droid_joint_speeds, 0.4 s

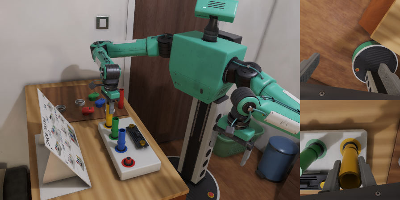R joints 71 51 -76 119 77 -94 78, 496 -218 154, 3 0 -100, -20 -98 0, 30. L joints 59 73 -42 121 91 -110 45, 452 398 280, 0 0 -100, 0 -100 0, 110. Torso joints 678. Base. Camera 1152 627 833, -65 -58 -49, -70 70 11

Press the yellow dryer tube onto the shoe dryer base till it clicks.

[0.03, 0.00, 0.03, 0.01, 0.04, -0.04, 0.01, 1.00, 0.00, 0.00, 0.00, 0.00, 0.00, 0.00, 0.00, 0.00, -0.001, 0.000, 0.000, 0.000]
